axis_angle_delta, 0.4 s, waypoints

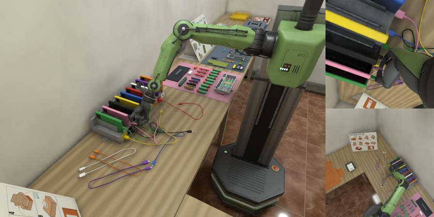R 512 -618 90, 93 -29 -24, -22 10 -97, 0, tips 18 36 106, 19 58 107, 6 45 62, -10 43 56. Base. Camera 1108 -134 789, -69 -35 -63, -44 90 -2

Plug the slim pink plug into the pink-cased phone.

position: -0.3 -0.3 0.1; rotation: 0.97 0.10 -0.21 1.9; gripper: 0.0; thumb: 0.1 0.8 -0.4; index: 0.1 -0.8 -0.4; middle: 0.0 0.0 0.0; ring: 0.0 0.0 0.0
base: 0.0 0.0 0.0
